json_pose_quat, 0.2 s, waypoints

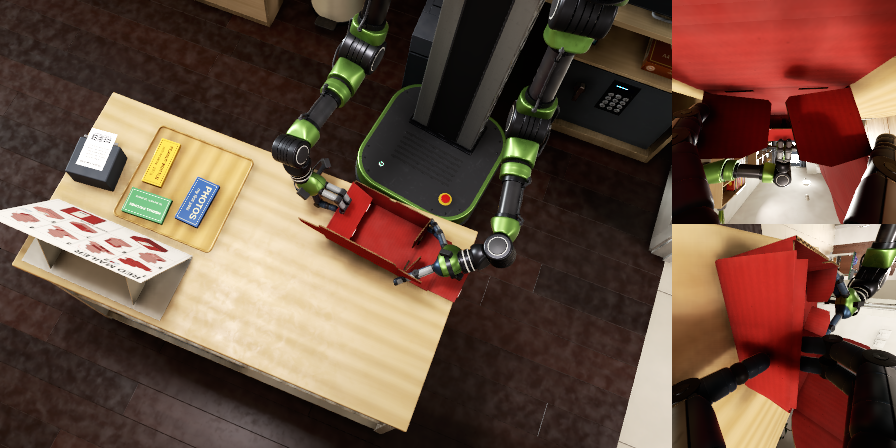R 570 -64 831, 3 88 -47, -11 47 88, 26, tips 0 -22 125, 12 22 131, -12 20 132. L 564 154 818, 2 -84 -55, 99 -4 11, 126, tips 0 103 128, 12 -84 141, -12 -95 134. Base. Camera 1128 228 2548, -28 -16 -95, -52 85 1
{"right": {"position": [0.570, -0.064, 0.831], "rotation": [0.040, -0.038, 0.856, 0.514], "gripper": 0.026, "thumb": [0.000, -0.022, 0.125], "index": [0.012, 0.022, 0.131], "middle": [-0.012, 0.020, 0.132]}, "left": {"position": [0.564, 0.154, 0.818], "rotation": [0.361, 0.653, 0.590, -0.310], "gripper": 0.126, "thumb": [0.000, 0.103, 0.128], "index": [0.012, -0.084, 0.141], "middle": [-0.012, -0.095, 0.134]}, "base": [0.000, 0.000, 0.000]}

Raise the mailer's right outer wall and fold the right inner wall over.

{"right": {"position": [0.570, -0.061, 0.829], "rotation": [0.036, -0.037, 0.855, 0.517], "gripper": 0.010, "thumb": [0.000, -0.020, 0.125], "index": [0.012, 0.016, 0.128], "middle": [-0.012, 0.013, 0.128]}, "left": {"position": [0.565, 0.151, 0.818], "rotation": [0.363, 0.650, 0.592, -0.310], "thumb": [0.000, 0.081, 0.143], "index": [0.012, -0.084, 0.142], "middle": [-0.012, -0.096, 0.135]}, "base": [0.000, 0.000, -0.001]}
